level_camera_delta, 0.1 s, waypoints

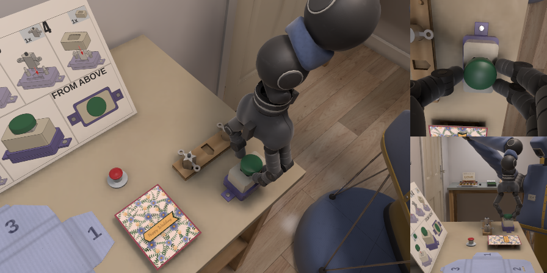R 128 583 364, 0 100 0, 67 0 -75, 40, tips 0 -31 176, 15 31 178, -15 31 178. Base. Camera 665, 5 81 59, 100 -6 0

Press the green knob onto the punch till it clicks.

R500477500499500500518t500490500i500509500m500509500 B500500500
